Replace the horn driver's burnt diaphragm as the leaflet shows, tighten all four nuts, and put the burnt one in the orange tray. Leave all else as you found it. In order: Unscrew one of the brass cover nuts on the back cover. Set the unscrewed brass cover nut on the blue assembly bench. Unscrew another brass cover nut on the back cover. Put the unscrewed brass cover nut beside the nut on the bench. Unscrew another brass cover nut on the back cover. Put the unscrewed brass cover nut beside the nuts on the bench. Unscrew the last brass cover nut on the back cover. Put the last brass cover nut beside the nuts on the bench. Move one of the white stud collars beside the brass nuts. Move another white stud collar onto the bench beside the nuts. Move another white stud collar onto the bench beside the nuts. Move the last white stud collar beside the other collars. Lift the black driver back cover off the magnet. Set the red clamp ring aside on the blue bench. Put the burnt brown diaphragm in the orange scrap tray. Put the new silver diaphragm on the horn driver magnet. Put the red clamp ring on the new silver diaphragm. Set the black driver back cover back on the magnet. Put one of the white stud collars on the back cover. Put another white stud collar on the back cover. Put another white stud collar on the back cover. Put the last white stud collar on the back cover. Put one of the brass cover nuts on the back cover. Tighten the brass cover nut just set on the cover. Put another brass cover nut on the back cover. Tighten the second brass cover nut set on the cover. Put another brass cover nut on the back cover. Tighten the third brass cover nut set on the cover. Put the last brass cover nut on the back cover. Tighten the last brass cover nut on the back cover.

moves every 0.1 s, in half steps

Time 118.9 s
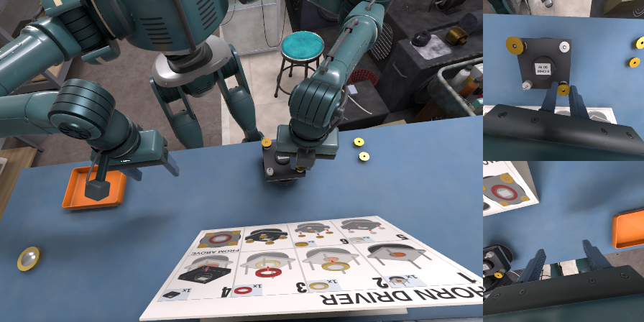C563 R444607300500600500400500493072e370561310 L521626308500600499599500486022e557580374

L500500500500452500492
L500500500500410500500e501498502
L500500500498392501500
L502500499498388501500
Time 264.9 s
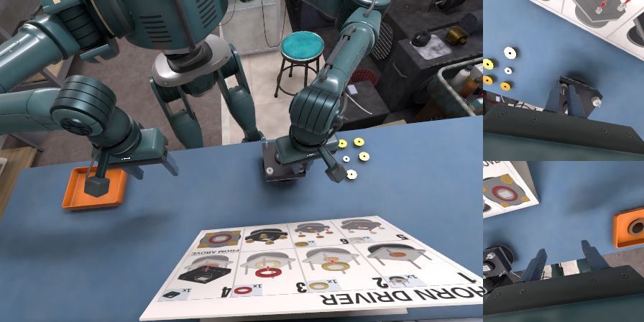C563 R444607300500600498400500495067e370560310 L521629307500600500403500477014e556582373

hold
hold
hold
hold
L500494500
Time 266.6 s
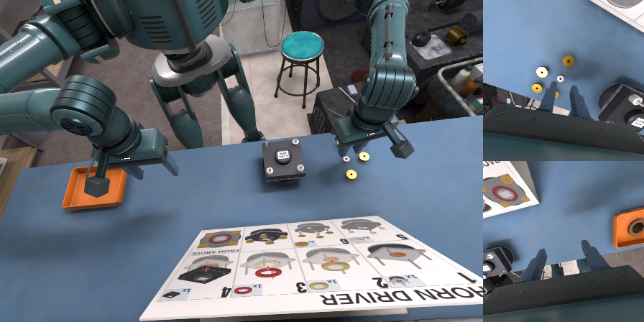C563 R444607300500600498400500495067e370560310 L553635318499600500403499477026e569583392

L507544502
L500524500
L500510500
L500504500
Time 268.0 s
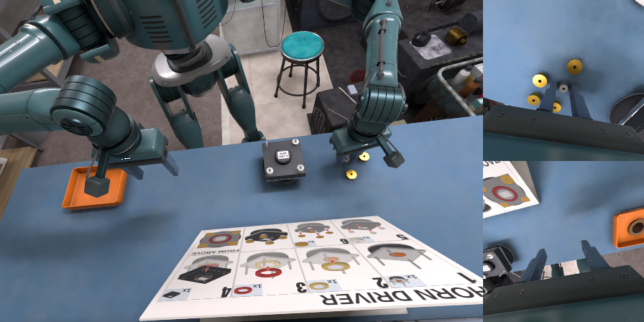C563 R444607300500600498400500495067e370560310 L554644319500600500403500477026e569587392

hold
hold
L500500500500500500482
hold
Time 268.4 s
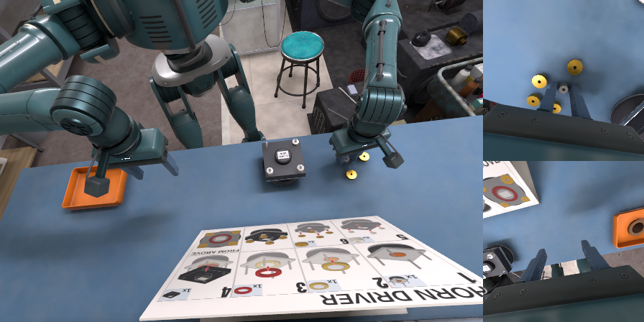C563 R444607300500600498400500495067e370560310 L554645319500600500403500477021e569587392

hold
hold
hold
hold
L500488500
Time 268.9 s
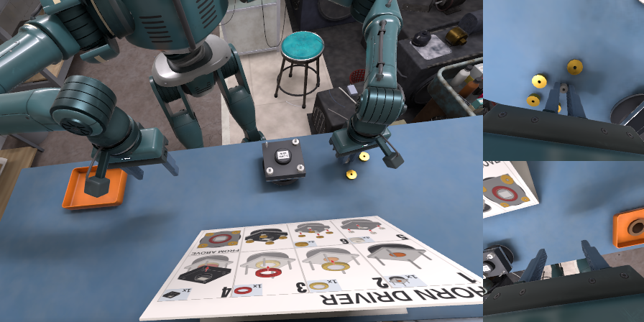C563 R444607300500600498400500495067e370560310 L554645319500600500403500477014e569587392

L497472500500504500500
L493452501500520500500
L483434501500540500500
L457422504500560500500
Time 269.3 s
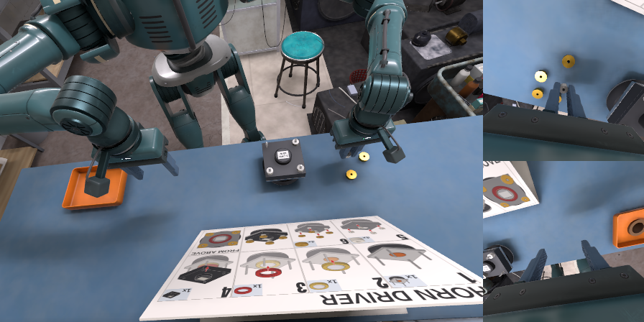C563 R445607300500600498400500495067e370560310 L552635319500600499400500492014e569584392

L428424507500576500500
L401440508500584500500e487474472
L384460512501586502500e481478464
L374478512501586502500
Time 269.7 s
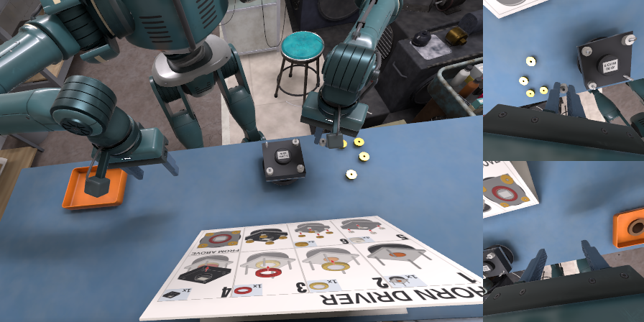C563 R444607300500600498400500495067e370560310 L535623321500600499410500543014e567578387

L376490513501584502500
L391498511500584500500
L409502509500582500500
L437506508501568502500
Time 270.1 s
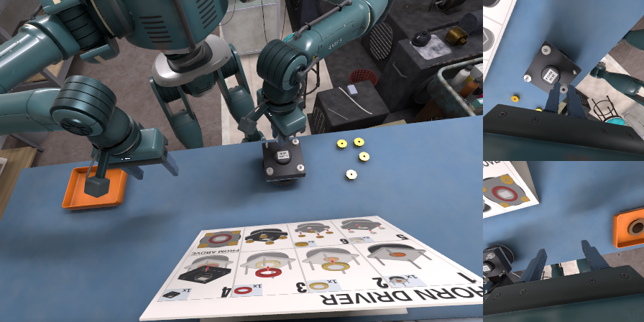C563 R444607300500600498400500495067e370560310 L508621324500600499461501592014e560578377

L460508504501550502500
L480508501498530501500
L493504501498514501500
hold
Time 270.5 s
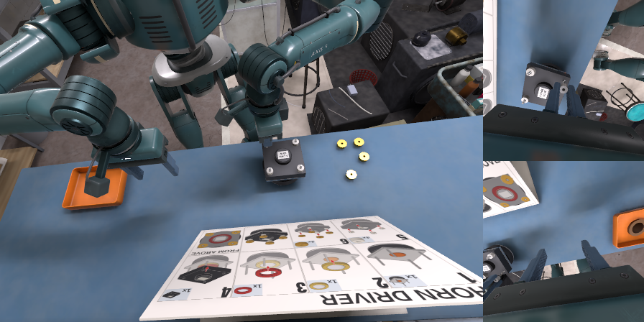C563 R444607300500600498400500495067e370560310 L503622324500600499485501599014e558579375

hold
hold
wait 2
L502502499
L502504499502500499500
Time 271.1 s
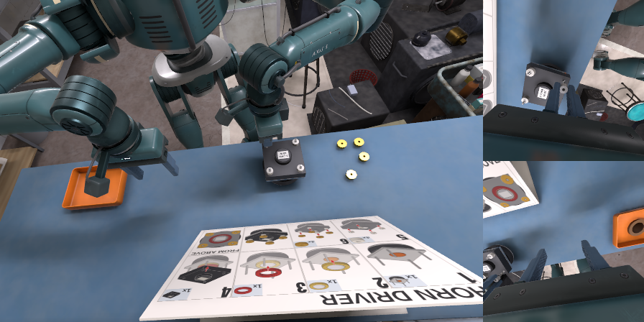C563 R444607300500600498400500495067e370560310 L503623324499600500486500599014e558579375

L500508500
L500510500
L500510500
L500510500
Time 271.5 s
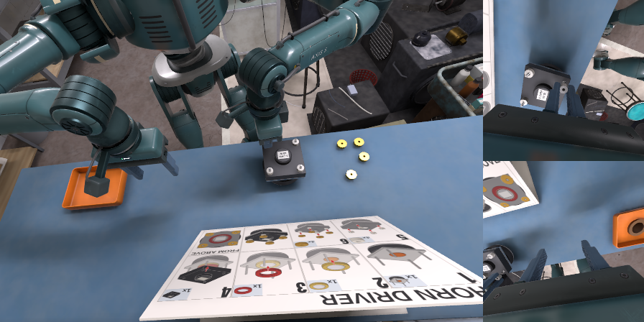C563 R444607300500600498400500495067e370560310 L503624324500600500486500599014e557580375

L500514500
L500512500
L500512500
L500512500e500500500
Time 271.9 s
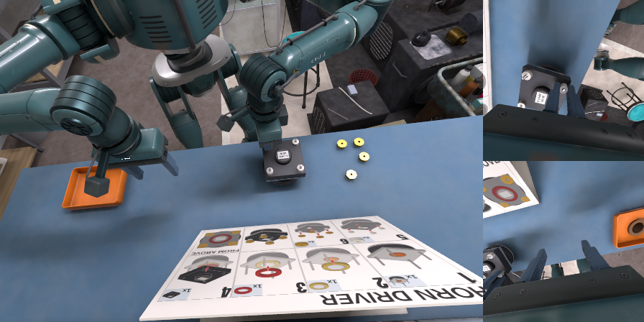C563 R444607300500600498400500495067e370560310 L503627324500600500486500599014e557581375

L500512500e500500500
L500510500e501500502
L500510500
hold
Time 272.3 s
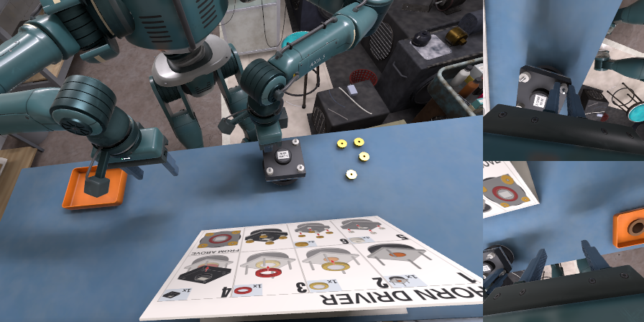C563 R444607300500600498400500495067e370560310 L503629324500600500486500599014e557582375

hold
L500502500500500500512
hold
hold
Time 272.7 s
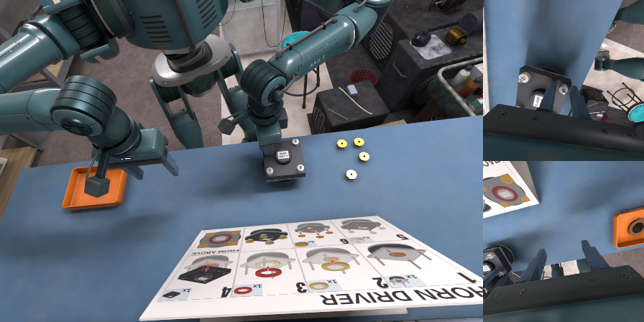C563 R444607300500600498400500495067e370560310 L503630324500600500486500599026e557582375

hold
hold
L500496500
L500488500
L500478500
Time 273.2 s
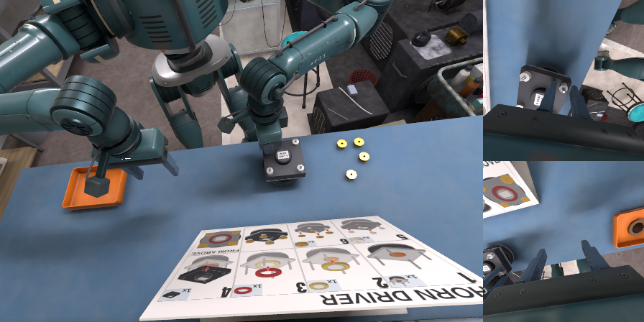C563 R444607300500600498400500495067e370560310 L503629324500600500486500599026e557581375

L500470500500500500506
L516472495500492500500
L538478487500480500500
L568486479500466500500
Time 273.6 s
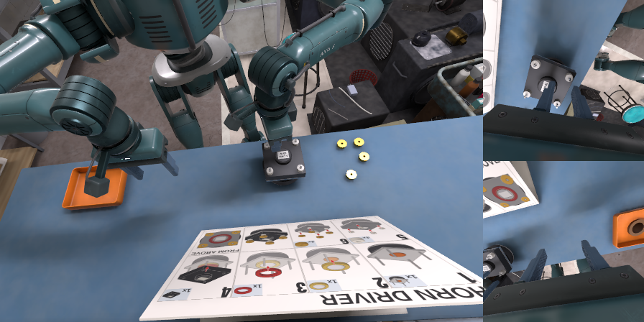C563 R444607300500600498400500495067e370560310 L507623323500600500479500598032e559579376

L590492471500454500500
L604496467500448500500
L612498466500446500500
L613502465499448498500
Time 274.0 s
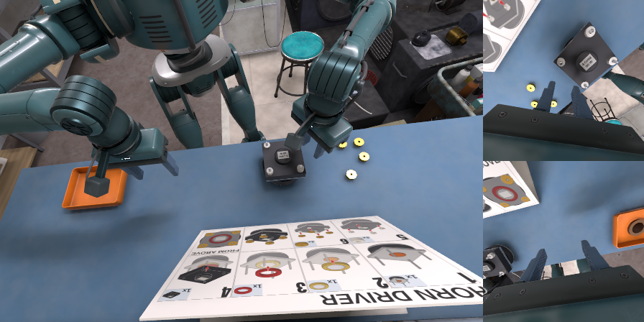C563 R444607300500600498400500495067e370560310 L531622315499600500441499580032e563578381

L610508465500448497500
L599526469500446497500
L581548473499446498500e499508498
L557562482499448498500
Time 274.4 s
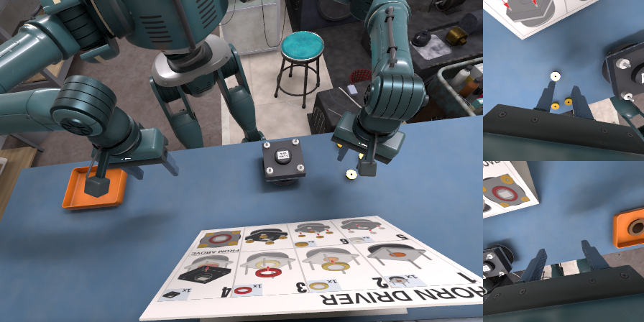C563 R444607300500600498400500495067e370560310 L551629308500600500414500551032e564579382

L532564489499448498500
L516558495499452498500
L506542498499462498500
L500524500500476500500
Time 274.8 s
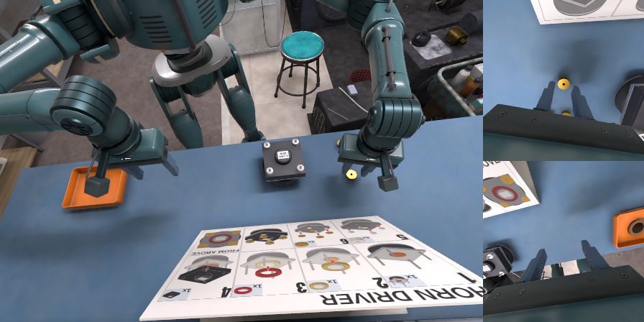C563 R444607300500600498400500495067e370560310 L554639307500600500402500521032e563584382

L499512498500488500500
hold
L500502500
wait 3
L500502500
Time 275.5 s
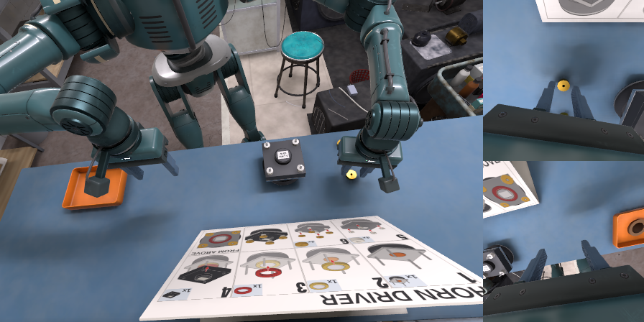C563 R444607300500600498400500495067e370560310 L554641307500600500402500518032e563585382

L500508500
L500512500
L500512500
L500510500
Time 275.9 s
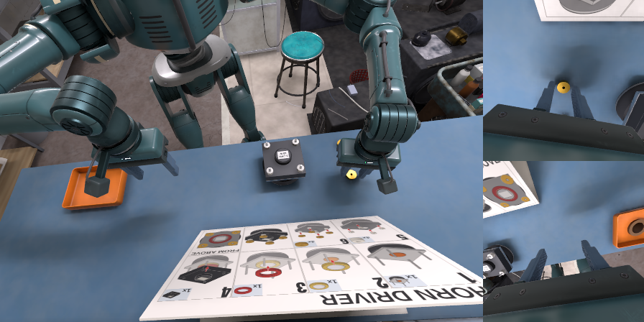C563 R444607300500600498400500495067e370560310 L554643307500600500402500518032e563586382

L498510501
L498510501
L500506500
hold
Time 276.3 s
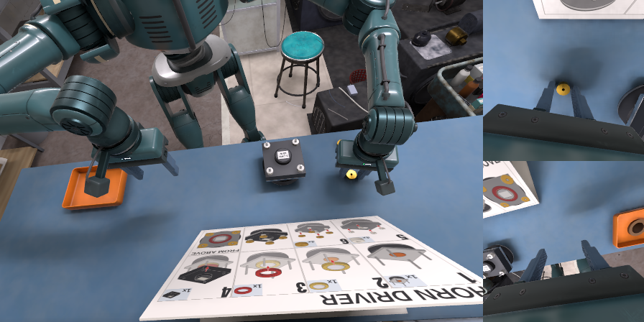C563 R444607300500600498400500495067e370560310 L554644307500600500402500518032e562587382

hold
L500500500500500500482
hold
hold
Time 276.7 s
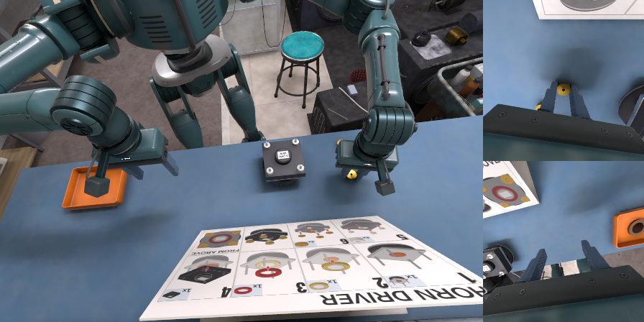C563 R444607300500600498400500495067e370560310 L554644307500600500402500518024e562587382

hold
hold
hold
L500488500
L500474500500496500500
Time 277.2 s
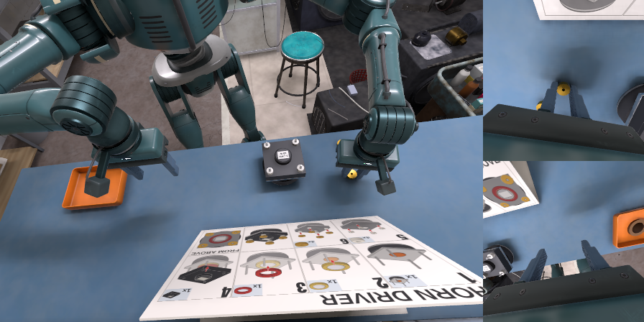C563 R445607300500600498400500495067e370560310 L554644307500600500402500518024e562586382

L496456501500474500500
L490444503500446500500
L474434513500418500500e509476508
L455430524500398500500e512476511
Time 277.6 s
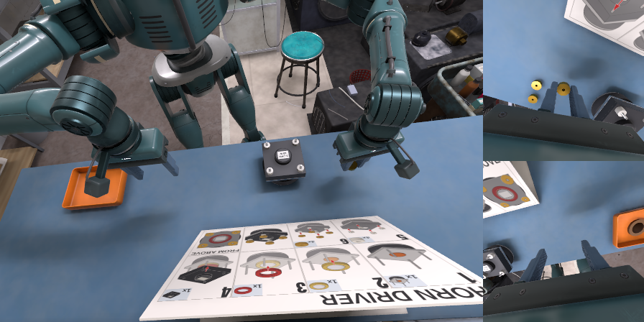C563 R445607300500600498400500495067e370560310 L550630309500600499404500471024e564582383

L438440532500394500500e510478510
L426456536500398500500
L422470540502400499500
L420482541501396502500
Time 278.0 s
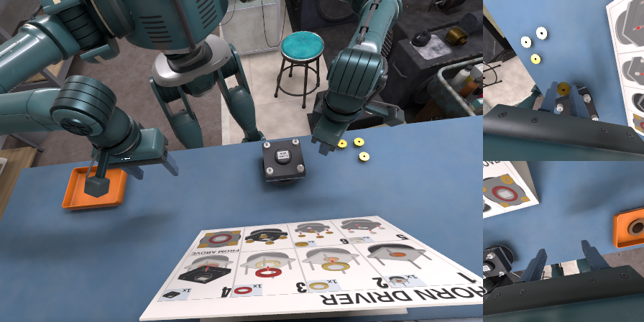C563 R444607300500600498400500495067e370560310 L537622317501600499443500418024e566580385

L426492539501394502500
L437496533501390502500
L449500526500398500500e496506495
L465508518500416500500e497502497
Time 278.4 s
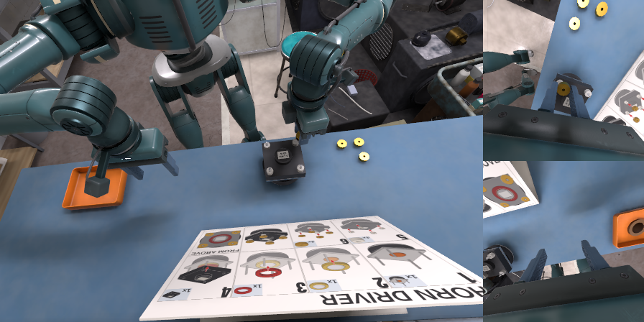C563 R444607300500600498400500495067e370560310 L523621324500600500518500402024e565582384

L482510509500442500500
L493508503500470500500
L497504500500488500500
hold
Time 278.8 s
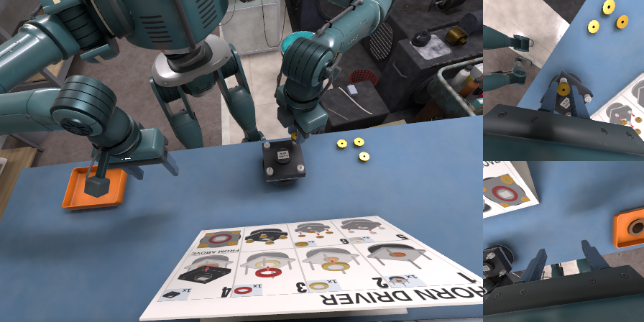C563 R445607300500600498400500495067e370560310 L520622325500600500545500411024e565582384

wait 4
L501500502
L501502502
L501506502
L500510500
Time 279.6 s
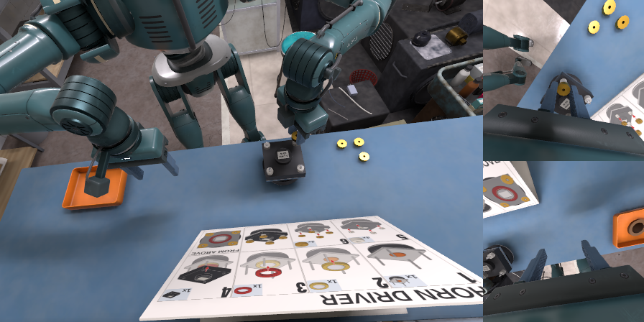C563 R444607300500600498400500495067e370560310 L521623325500600500545500411024e565583384

L500512500
L500510500
L500512500
L500510500
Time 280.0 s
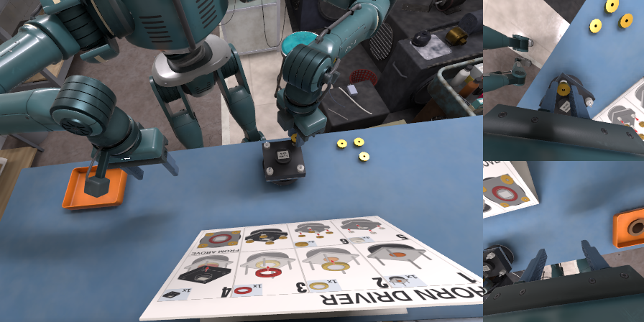C563 R444607300500600498400500495067e370560310 L520625325500600500545500411024e565584384

L500506500
hold
hold
L503504500500548500500
L503504500500594500500
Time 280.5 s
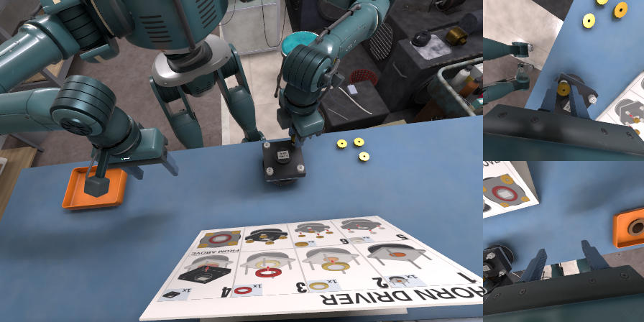C563 R444607300500600498400500495067e370560310 L520626325500600500522500403024e565584385

L503504500500610500500
L503504500501612502500
L503504500501614502500e502488499
L503504500500616500500
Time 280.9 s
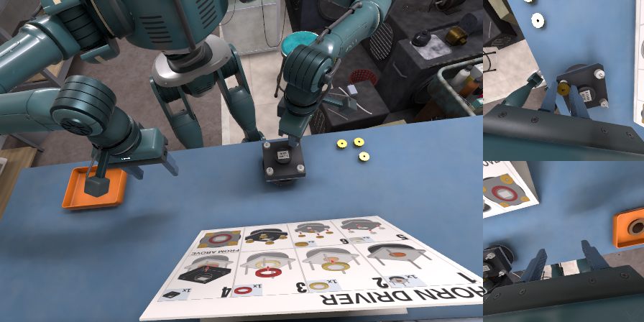C563 R444607300500600498400500495067e370560310 L520626325500600500443499418024e565583385

L503504500500614500500
L503504500500614500500
L502504499500614500500
L502504499500614500500
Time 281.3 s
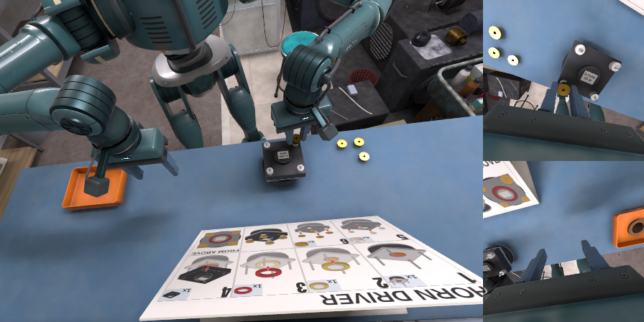C563 R444607300500600498400500495067e370560310 L520626325500600500402500478024e565582385

L502504499500614500500e503494503
L502504499500614500500
L502504499500614500500
L502504499501614502500
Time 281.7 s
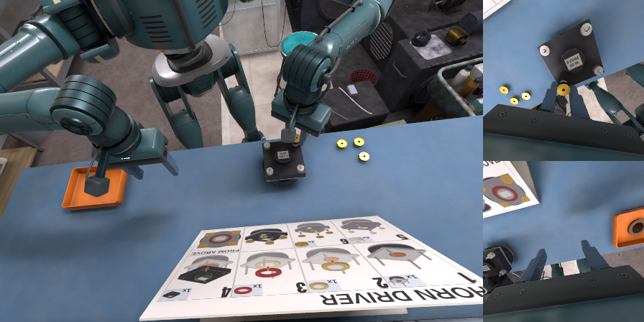C563 R444607300500600498400500495067e370560310 L520626325500600499425500567024e565581385

L502504499501614502500e503494503
L502504499500614500500
L502504499500614500500
L502504499500614500500
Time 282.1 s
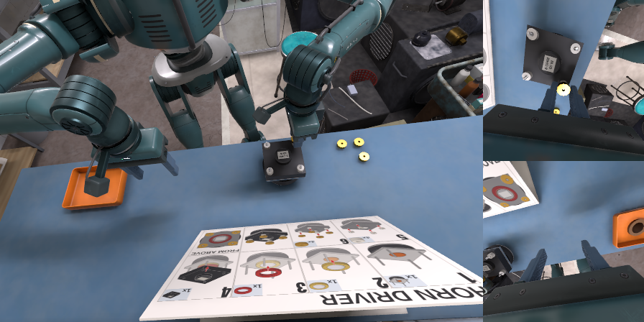C563 R444607300500600498400500495067e370560310 L520626325500600500489500599024e566580385

L502504499500616500500
L500504500500614500500e503494503
L500504500500612500500
L501504502501614502500
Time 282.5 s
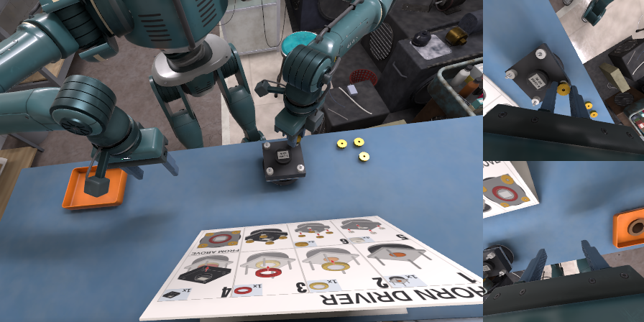C563 R444607300500600498400500495067e370559310 L520626325500600499575500566024e566579385

L503504500501616502500
L503504500500616500500
L503504500500614500500e501496502
L503504500500606500500
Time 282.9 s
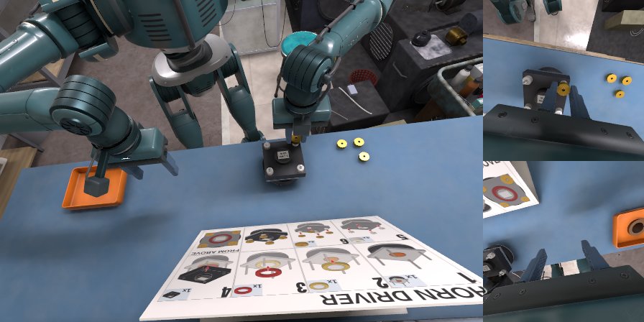C563 R444607300500600498400500495067e370559310 L520626325500600499599500488024e566579385

L503504500500568500500
hold
hold
hold
L500500500
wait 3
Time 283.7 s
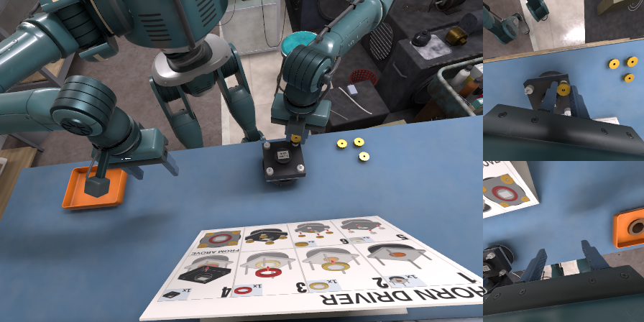C563 R444607300500600498400500495067e370559310 L520626325500600499595500469024e566579385

L500500500500500500510
L500500500500500500507
hold
hold
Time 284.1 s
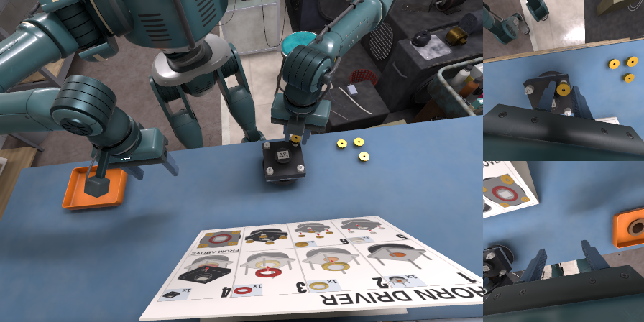C563 R444607300500600498400500495067e370559310 L520626325500600499595500469031e566578385

L500502500500482500500
L503502500500436500500
L503502500500398500500
L500502500500384500500
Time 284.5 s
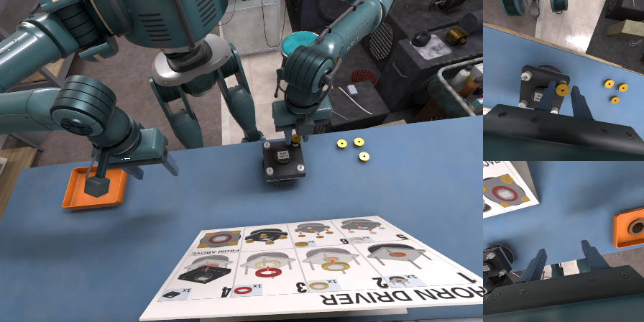C563 R445607300500600498400500495067e370559310 L521626325500600499598500521031e566580385

L498500501500382500500e499500498
L500500500500382500500
L500500500500382500500
L500500500500382500500
